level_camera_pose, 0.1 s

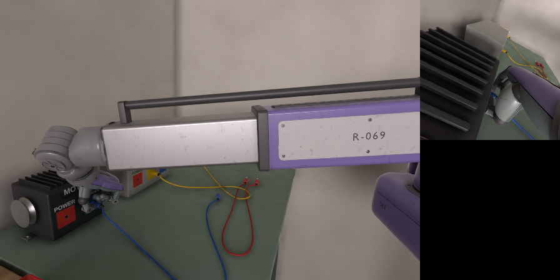R -276 312 551, -22 97 11, 44 0 90, 0, tips 15 37 105, 19 59 103, 7 32 70, -8 29 64, -17 31 56. Base. Camera 348, 1 22 97, 100 -3 0
R431578388478597511544500590000t500500500i500500500m500500500r500500500l500500500 B500500500

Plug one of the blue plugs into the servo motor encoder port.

Rt501499499i501500500r500500501l501500501
